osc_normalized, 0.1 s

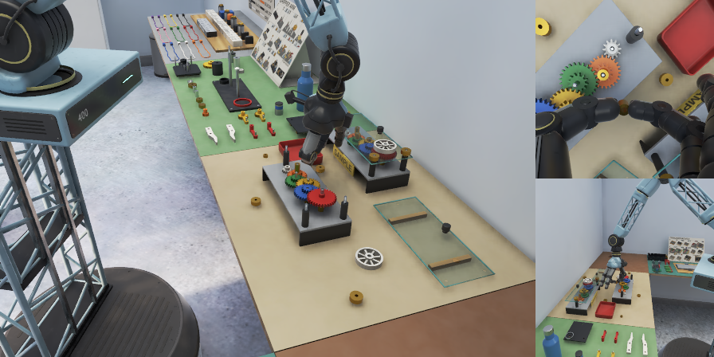R 621 188 107, -15 17 -97, 33 94 12, 8, tips 0 -18 158, 30 95 177, 0 14 159, -30 95 177. Base. Camera 670 -787 666, -14 83 -54, 99 17 0

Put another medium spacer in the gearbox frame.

[-0.057, -0.076, -0.015, -0.009, 0.011, -0.130, 1.00, 0.000, 0.000, 0.000, 0.000, 0.000, 0.000, 0.000, 0.000, 0.000, 0.000, 0.000, 0.000, 0.000, 0.000, 0.000]
